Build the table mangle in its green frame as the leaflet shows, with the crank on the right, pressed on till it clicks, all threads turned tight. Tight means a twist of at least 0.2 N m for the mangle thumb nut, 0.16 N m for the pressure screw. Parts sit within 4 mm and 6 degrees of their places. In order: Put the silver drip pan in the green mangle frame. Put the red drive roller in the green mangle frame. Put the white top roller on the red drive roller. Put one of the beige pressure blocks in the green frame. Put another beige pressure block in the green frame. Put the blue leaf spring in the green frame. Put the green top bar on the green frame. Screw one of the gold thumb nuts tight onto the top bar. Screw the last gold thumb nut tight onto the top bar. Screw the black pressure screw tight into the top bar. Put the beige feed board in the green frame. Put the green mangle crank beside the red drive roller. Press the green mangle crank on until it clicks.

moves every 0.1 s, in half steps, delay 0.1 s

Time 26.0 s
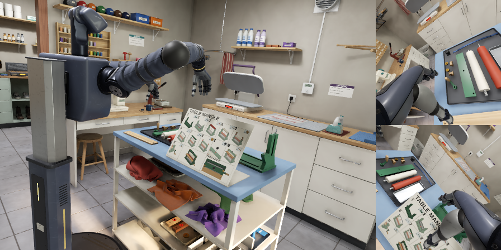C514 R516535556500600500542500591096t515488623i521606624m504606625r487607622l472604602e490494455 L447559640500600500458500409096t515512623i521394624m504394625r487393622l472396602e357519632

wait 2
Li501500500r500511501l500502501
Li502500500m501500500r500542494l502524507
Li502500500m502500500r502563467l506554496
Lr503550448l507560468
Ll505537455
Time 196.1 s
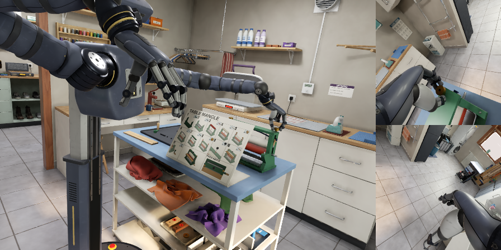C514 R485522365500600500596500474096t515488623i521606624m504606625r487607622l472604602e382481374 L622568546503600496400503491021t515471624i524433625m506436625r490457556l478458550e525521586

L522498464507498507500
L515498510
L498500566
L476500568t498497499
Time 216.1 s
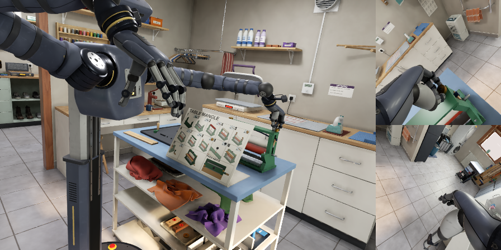C514 R485522364500600500596500474096t515488623i521606624m504606625r487607622l472604602e382481374 L621568547502600501412502452007t516466623i521433626m504454617r490460560l479460555e529519577

L508500499498558500500t504472487i497521492m500499500r500499497l500499498
L505500491498562500500t507480491i497518494m500504498r500499498l500499498
L500498482500562500500t506490497i498513496m500508497
R493502491 L494496481500558500500t503495499i499510497r500499499l500499499
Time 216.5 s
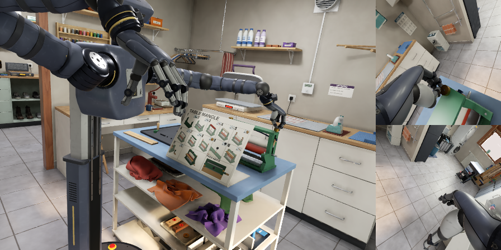C514 R486521366500600500596500474096t515488623i521606624m504606625r487607622l472604602e382481374 L623569549502600500401502489000t514449617i523442624m505444623r490459557l478459552e526520584

L490496481498546500500t503497500i498509498m500507498r500499499l500499499
L490498479498532500500t502501501i499507498m500504499r500499499
L492498479498520502500t502505502i500506498m501502499r500499499
Lt502507503i500504499m501501500
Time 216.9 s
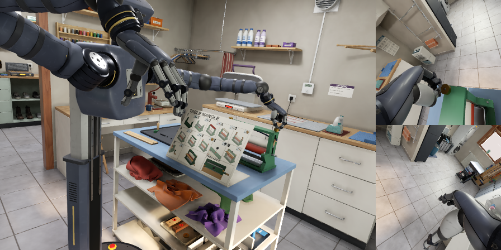C514 R486521366500600500596500474096t515488623i521606624m504606625r487607622l472604602e382481374 L624569550502600500402502520000t514450619i523441625m505444624r490458556l478458551e525522586

Lt502509503i500503499m501500500
L488498478t502509503i500502499m500499500r500500501l501501501
R496502496 Lt502509503i501502499r500501502
L490500481500502500500t502509503i501500500m500497501l501501503
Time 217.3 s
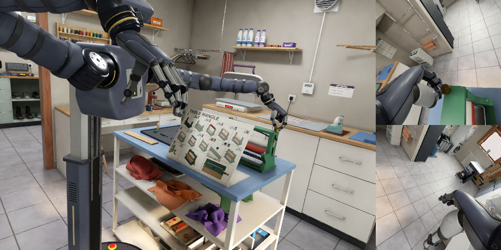C514 R486521365500600500596500474096t515488623i521606624m504606625r487607622l472604602e382481374 L624568550502600500403502523000t513456621i523440625m506444624r490457556l478458551e525522585

Lt502512502i501497500m500492501r500501506l500501503
Lt504514502i500495500m500490501r500501505l500502506
Lt506512502i500495500l500500504
Lt505507501i500496500m500496500r500502503l500500503
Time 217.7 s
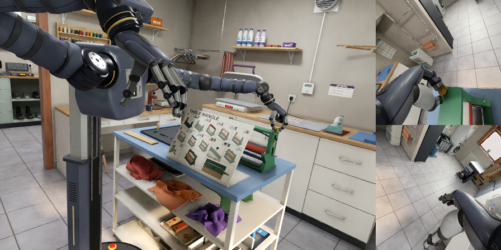C514 R485522365500600500596500473096t515488623i521606624m504606625r487607622l472604602e382481374 L623569547502600500403502524020t512470624i524435626m506436625r490459561l478460555e525522585

R502498502 L500500502t502502500i500499499r500501503l500500502
hold
L500500502t499499500i500501500
Lt499499500r500499501l501500501
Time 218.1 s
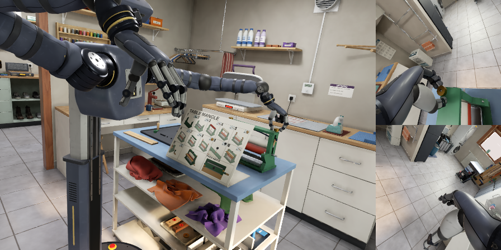C514 R485522365500600500596500473096t515488623i521606624m504606625r487607622l472604602e382481374 L622568547502600500403502524028t516475624i524432625m506432625r490460565l478461559e525522585

hold
L500500498
hold
R500500500
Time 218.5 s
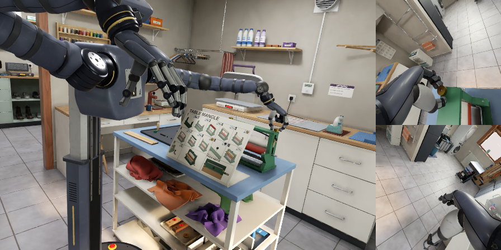C514 R485522365500600500596500473096t515488623i521606624m504606625r487607622l472604602e382481374 L622568547502600500403502524027t515475624i524433625m506432625r490460566l479461560e525522585

L498500496
L499500490
L505500489
L511500493
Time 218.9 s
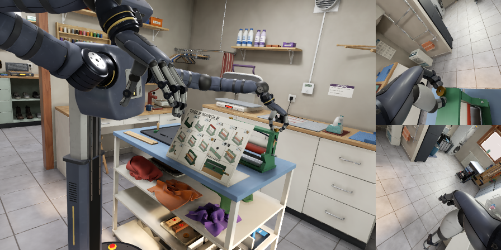C514 R485522365500600500596500474096t515488623i521606624m504606625r487607622l472604602e382481374 L622568546502600500403502524027t515475624i524433625m506432625r490460566l479461560e525522585

R500500500 L515498494
L517498496
L512500501t500495499
L509500505t500492499
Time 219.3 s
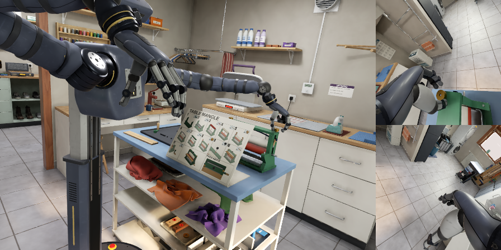C514 R485522365500600500596500474096t515488623i521606624m504606625r487607622l472604602e382481374 L625568545501600500403501524033t515481625i524433625m506432625r490460566l479461560e527522581

L509500509t500489499
L507500511t499488498
Lt498486498
Lt497485497
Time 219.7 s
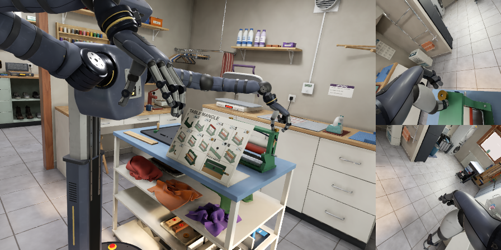C514 R485522365500600500596500473096t515488623i521606624m504606625r487607622l472604602e382481374 L625568546501600500403501524034t517482625i524433625m506432625r490460566l479461560e527522581

Lt496484497
Lt496483497
L509500505t495482496
L513500512t495481496
L514500518t495480496
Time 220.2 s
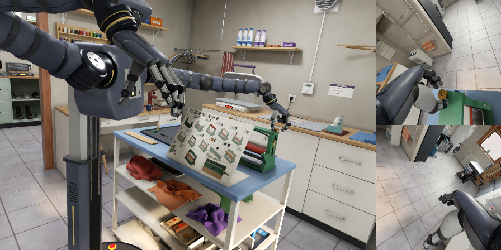C514 R484522365500600500596500473096t515488623i521606624m504606625r487607622l472604602e382481374 L625568546501600500403501524033t518480625i524433625m506432625r490460566l479461560e527522581

L511500523t494479495
L507502527t494477495
L493504509e489496521
L478500495t502506502e487494527
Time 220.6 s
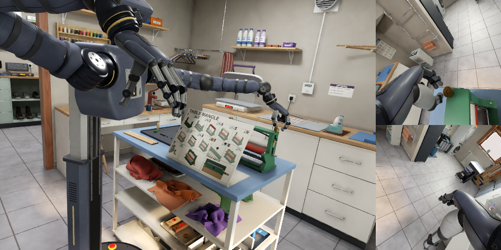C514 R485522365500600500596500474096t515488623i521606624m504606625r487607622l472604602e382481374 L626569551501600500403501524013t512460621i524433625m506432625r490460566l479461560e527522582

L478494485t503514503
L486496480t503514503
L496500485t502509502
Lt501504501
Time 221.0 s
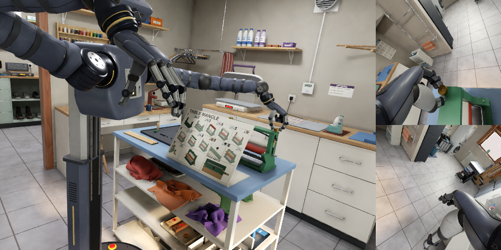C514 R485522365500600500596500473096t515488623i521606624m504606625r487607622l472604602e382481374 L622568547502600500403502524025t515472624i524433625m506432625r490460566l479461560e525521585

L502502500t500501500
hold
hold
hold
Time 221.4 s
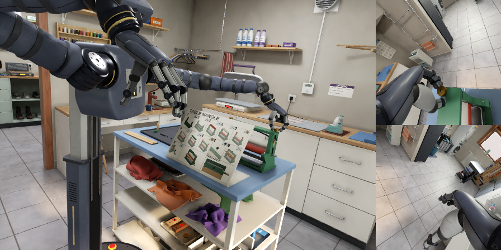C514 R485522365500600500596500474096t515488623i521606624m504606625r487607622l472604602e382481374 L623569547502600500403502524027t515474624i524433625m506432625r490460566l479461560e525521585

hold
L500500500
L500498500
L500498500
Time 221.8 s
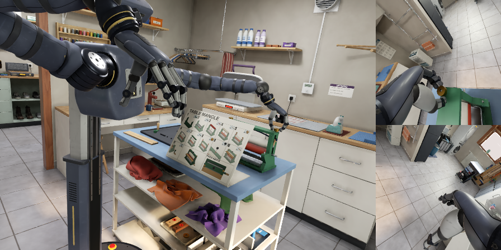C514 R485522365500600500596500474096t515488623i521606624m504606625r487607622l472604602e382481374 L622568547502600500403502524027t515474624i524433625m506432625r490460566l479461560e525521585

hold
hold
L500486500t500503500i500497500m500497500
L498470502t500504500i500495500m500495500
L490460513500498500500t500509500i500491500m500491500
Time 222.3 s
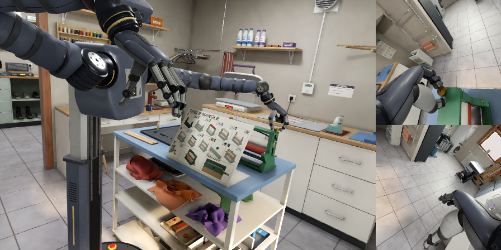C514 R485522365500600500596500474096t515488623i521606624m504606625r487607622l472604602e382481374 L623567547502600500403502524028t515475624i524432625m506432625r490460566l479461560e525521585

L480460530500492500500
L461474554500486500500
L444494578500480500500
L432506597500476502500
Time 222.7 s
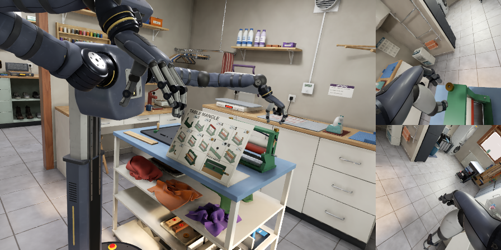C514 R485522364500600500596500473096t515488623i521606624m504606625r487607622l472604602e382481374 L618559553502600500402502519045t515483624i524423625m506423625r490460566l479461560e521518593

L427504604498474502500
L425504604500472500500e420490577
L426504602500472500500e419482569
L426506602500472502500
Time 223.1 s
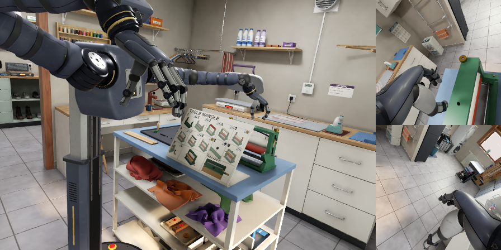C514 R485522365500600500596500474096t515488623i521606624m504606625r487607622l472604602e382481374 L603560575502600500400502499046t515484624i524423625m506423625r490460566l479461560e505517611

L425508604500472502500
L427512604500472502500
L427512604500474502500
L427514602500474502500
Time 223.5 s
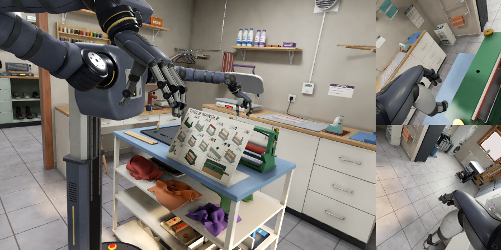C514 R485522365500600500596500474096t515488623i521606624m504606625r487607622l472604602e382481374 L587562598502600500403502478046t515484624i524423625m506423625r490460566l479461560e487514623

L426516602500472500500
L427520602500472500500
L427522602500474502500
L427524602500474502500
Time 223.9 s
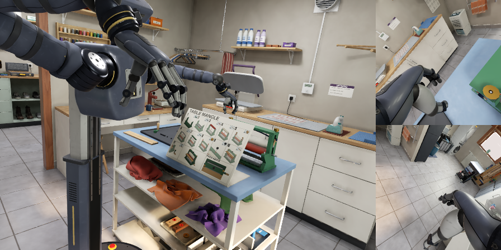C514 R485522365500600500596500474096t515488623i521606624m504606625r487607622l472604602e382481374 L570566620502600501409502458046t515484624i524423625m506423625r490460566l479461560e469510628

L427528602500472500500
L428528600500472500500e443490503
L428526600502474500500
L427526602502474500500
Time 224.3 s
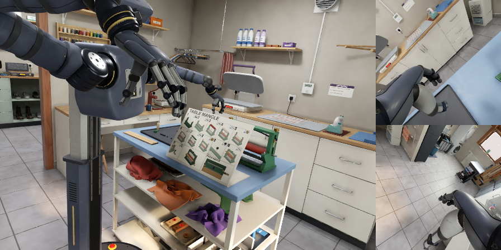C514 R485522365500600500596500474096t515488623i521606624m504606625r487607622l472604602e382481374 L555572642501600501420501440046t515484624i524423625m506423625r490460566l479461560e455507630

L427528602500472500500
L427526602500472500500
L427526602500474500500e476502499
L428528600500474500500
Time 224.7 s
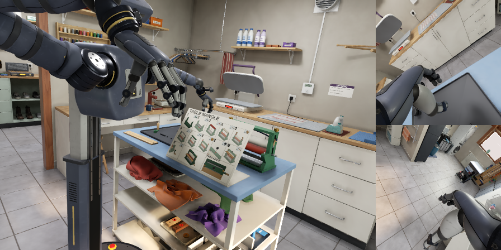C514 R485522365500600500596500474096t515488623i521606624m504606625r487607622l472604602e382481374 L539578665501600501433502425046t515484624i524423625m506423625r490460566l479461560e447504629

L430528600502472500500
L427526602502472502500
L428526600500474500500
L428526600500474500500
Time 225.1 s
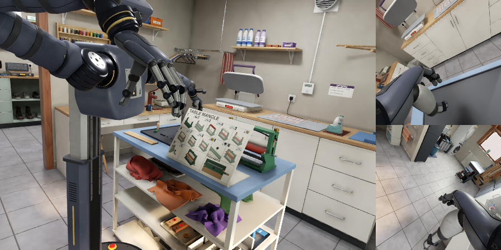C514 R485522365500600500596500474096t515488623i521606624m504606625r487607622l472604602e382481374 L523584687501600501450501413046t515484624i524423625m506423625r490460566l479461560e445505629

L430526600502474500500
L437526593502474500500
L444522580502478500500
L461514556502486500500
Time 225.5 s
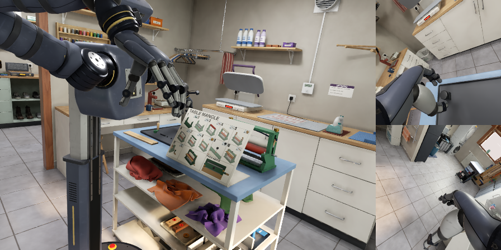C514 R485522365500600500596500474096t515488623i521606624m504606625r487607622l472604602e382481374 L508590709501600501468501405046t515484624i524423625m506423625r490460566l479461560e450510630

L478506534500490500500
L490502515
hold
hold
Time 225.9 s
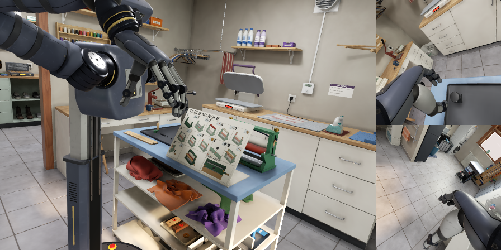C514 R485522365500600500596500474096t515488623i521606624m504606625r487607622l472604602e382481374 L502592717501600501476501403046t515484624i524423625m506423625r490460566l479461560e455514630

hold
hold
hold
L502502500
hold
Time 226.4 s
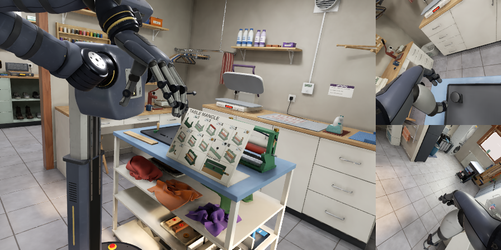C514 R485522365500600500596500474096t515488623i521606624m504606625r487607622l472604602e382481374 L502592717501600501476501403046t515484624i524423625m506423625r490460566l479461560e455514630

hold
hold
R500504500 L500504500e494508497
R500518500e500518500 L500518500e496520500
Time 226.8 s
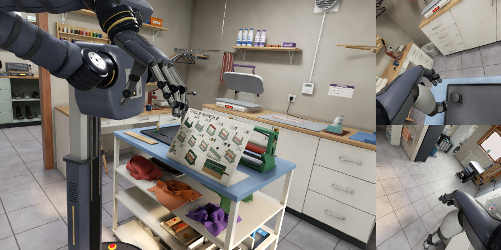C514 R485522365500600500596500473096t515488623i521606624m504606625r487607622l472604602e382481374 L502592717501600501476501403046t515484624i524423625m506423625r490460566l479461560e455515630

R500534500e500532500 L500534500e500534500
R500546500e500540500 L502544500e504542500
R500550500e498542500 L502550500e504544500
R500544500e500540500 L500544500e502542500
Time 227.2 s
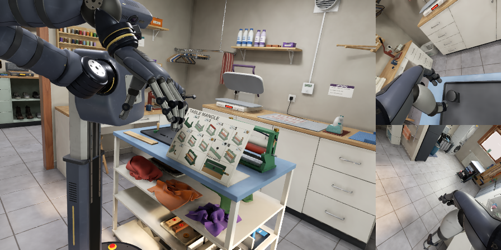C514 R485530365500600500596500474096t515488623i521606624m504606625r487607622l472604602e382487374 L502600717501600501476501403046t515484624i524423625m506423625r490460566l479461560e455521630

R500536500e500538500 L498536500e498536500
R498524500e502536500 L498524500e494530501
Le496516502
R500500498
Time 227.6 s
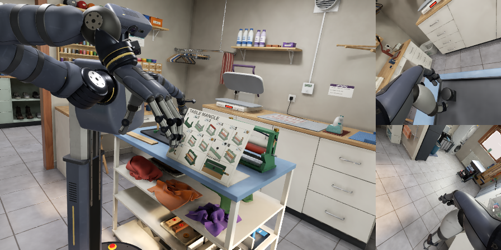C514 R485537365500600500596500473096t515488623i521606624m504606625r487607622l472604602e382495374 L502607717501600501476501403046t515484624i524423625m506423625r490460566l479461560e455530630

hold
hold
hold
L502514498
L502530496502500502500
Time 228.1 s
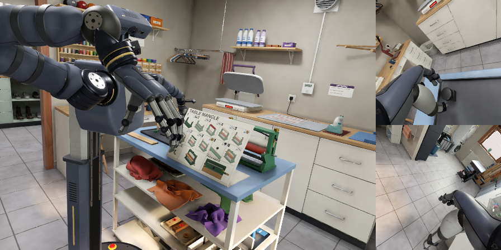C514 R485537365500600500596500473096t515488623i521606624m504606625r487607622l472604602e382496374 L502607717501600501476501403046t515484624i524423625m506423625r490460566l479461560e455530630

L502538496
L502536500
L502520500
L500506500
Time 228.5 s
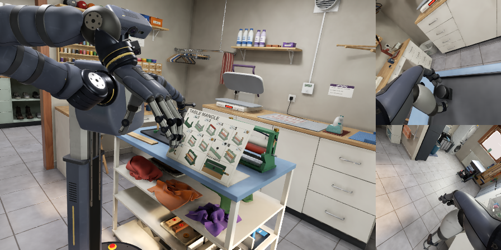C514 R485537365500600500596500474096t515488623i521606624m504606625r487607622l472604602e382496374 L502614717500600502476502403046t515484624i524423625m506423625r490460566l479461560e459533630

hold
Lt500495500i500504500m500504500
Lt500488500i500512500m500512500
L500500500t500488500i500512500m500512500
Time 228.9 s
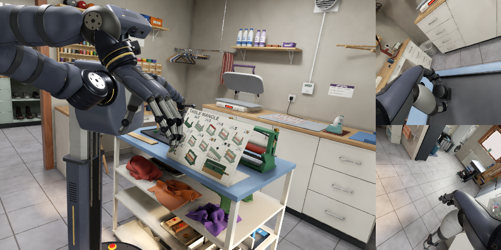C514 R485537365500600500596500474096t515488623i521606624m504606625r487607622l472604602e382496374 L502615717500600502476502403044t515483624i524424625m506424625r490460566l479461560e459533630

Lt500498500i500501500m500501500
Lt501492498i499502499m500502498r500500499l500500498
Lt502483496i499506498m500506497r500500497
Lt502480494i499510497m499510496l500500497
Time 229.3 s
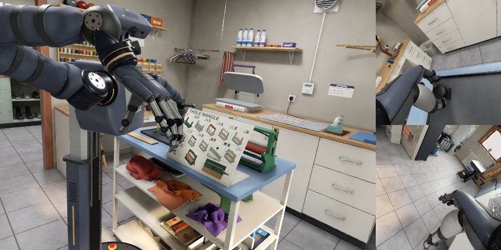C514 R485537365500600500596500474096t515488623i521606624m504606625r487607622l472604602e382496374 L502615717500600502476502403031t515476624i524431626m506430625r490459566l479461559e459533630

Li499510497r500500497
Lt501480494i498512497m500511497r499500497l501500498
Ll501499498
Lr500500497l501499498
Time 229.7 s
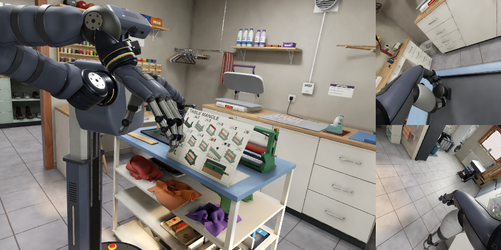C514 R485537365500600500596500474096t515488623i521606624m504606625r487607622l472604602e382496374 L502615717500600502476502403028t515474624i524431625m506431625r490460561l479460556e459533630

L500498500l500500498
R500490500e500486502 L500490500i499511497r500499497l500500498e498492500
R500474500e500470502 L500474500e498476500
R500458500e500462500 L500458500r500499498l500499498e496462500
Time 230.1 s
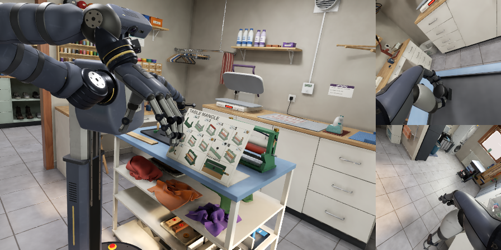C514 R485535365500600500596500474096t515488623i521606624m504606625r487607622l472604602e382495374 L503613717500600502476502403028t515474624i524432625m507431625r490459558l479460553e459533630

R498452500e500460498 L498450500e494454501
R498452500e500458500 L498452498e496452502
R500458500e500458500 L500456498r499499499l500499499e498456500
R502470500e500460500 L500468500e504466498
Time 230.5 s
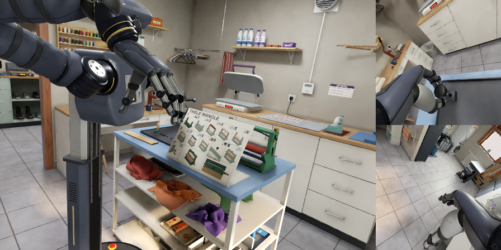C514 R485525365500600500596500473096t515488623i521606624m504606625r487607622l472604602e382487374 L502603717500600502476502403028t515474624i524432625m507431625r490459557l478459552e458523630

R502484500e500472500 L500484502e506480499
Le502496498
hold
hold
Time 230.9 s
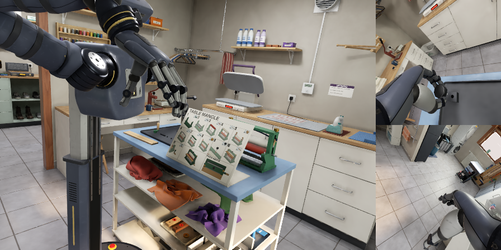C514 R485522365500600500596500474096t515488623i521606624m504606625r487607622l472604602e382481374 L503600717500600502476502403028t515474624i524432625m507431625r490458556l478458551e459519630

hold
L507494489498502500500
L519490474494502499500
L536480450490502499500
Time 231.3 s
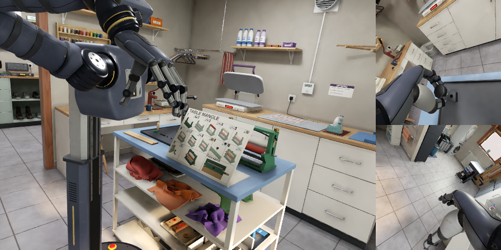C514 R485521365500600500596500474096t515488623i521606624m504606625r487607622l472604602e382481374 L504599715500600501475501403028t515474624i524432625m507431625r490458556l478458551e458518630

L555470430486504496500
L566460415484506496500
L574456406484508498500
L576456402486508498500
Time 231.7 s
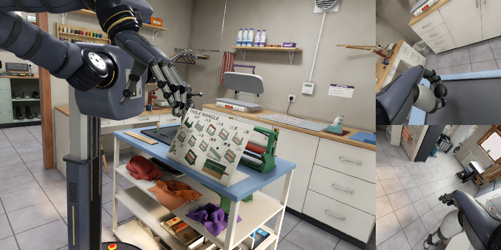C514 R485522365500600500596500473096t515488623i521606624m504606625r487607622l472604602e382481374 L516592699502600491472492404028t515474624i524432625m507431625r490458556l478458551e453512630

L576456400486508496500
L574456402488506497500
L574456402492506497500
L574454400496508498500
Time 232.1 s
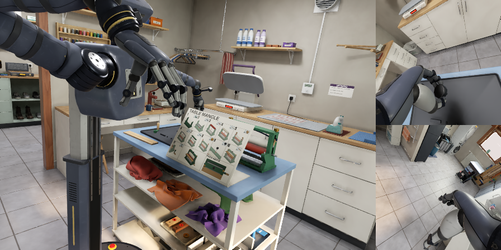C514 R485522365500600500596500473096t515488623i521606624m504606625r487607622l472604602e382481374 L532582678503599483467485407028t515474624i524432625m507431625r490458556l478458551e452508630

L573452398498510496500
L571452398502510496500
L567452397506510497500e532510500
L563452393512512499500e538514499
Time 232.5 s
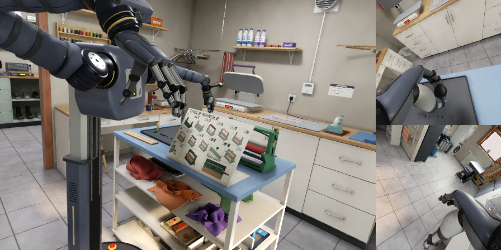C514 R485522365500600500596500473096t515488623i521606624m504606625r487607622l472604602e382481374 L548572655504599484460487409028t515474624i524432625m507431625r490458556l478458551e455507630

L561450390516514498500
L558452388520516498500
L554454386524516501500
L554460384520518500500
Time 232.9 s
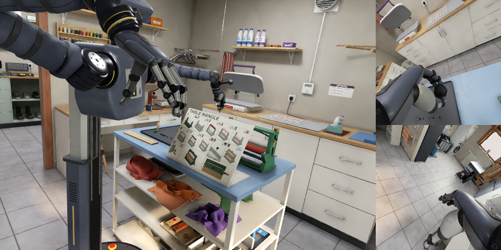C514 R485522365500600500596500473096t515488623i521606624m504606625r487607622l472604602e382481374 L561561632504600498450500413028t515474624i524432625m507431625r490458556l478458551e465510629

L558470384514518500500
R500500500 L562482384510518501500
L564492385504518502500
L566498387498518504500
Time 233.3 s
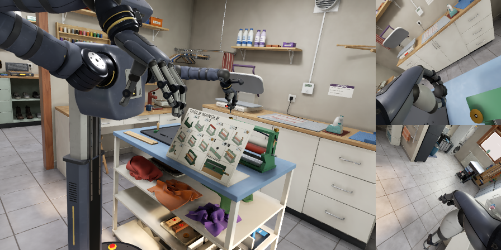C514 R485522365500600500596500473096t515488623i521606624m504606625r487607622l472604602e382481374 L574556607504600507439509421028t515474624i524432625m507431625r490458556l478458551e483513624

L566502387495518505500e588508450
L566504387496518504500
L565504391496518504500
L555508406496516504500
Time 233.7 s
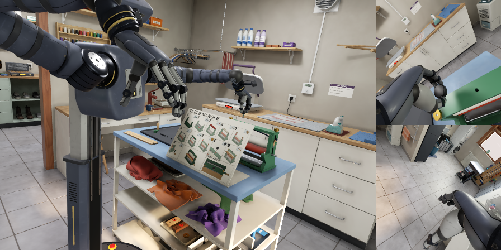C514 R485522365500600500596500474096t515488623i521606624m504606625r487607622l472604602e382481374 L588556582502600504429504430028t515474624i524432625m507431625r490458556l478458551e502516613

L543510427496512502500
L525518457
L510524481498502500500
L502518496
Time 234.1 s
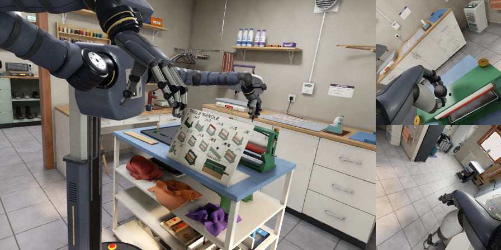C514 R485522365500600500596500473096t515488623i521606624m504606625r487607622l472604602e382481374 L596559568500600502424501435028t515474624i524432625m507431625r490458556l478458551e513518602

hold
hold
hold
hold
